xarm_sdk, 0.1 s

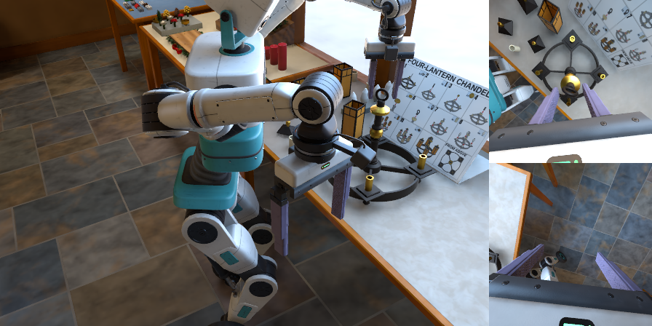R 234 -619 1145, 0 0 -100, -77 -64 0, 128. L 494 3 1084, 0 0 -100, 100 -6 0, 58. Base. Camera 171 -1184 1701, -7 81 -59, 100 5 -5
right.set_servo_cartesian([234.0, -618.9, 1144.7, -180.0, 0.0, -50.0])
right.set_gripper_position(850)
left.set_servo_cartesian([493.9, 3.0, 1084.5, 179.9, -0.2, 86.6])
left.set_gripper_position(384)
base.move(0.0, 0.0, 0.0)

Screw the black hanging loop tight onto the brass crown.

right.set_servo_cartesian([233.9, -619.1, 1144.8, -180.0, 0.0, -50.0])
left.set_servo_cartesian([493.8, 3.0, 1084.4, 179.9, -0.1, 113.1])
left.set_gripper_position(118)
base.move(-0.2, 0.0, 0.0)
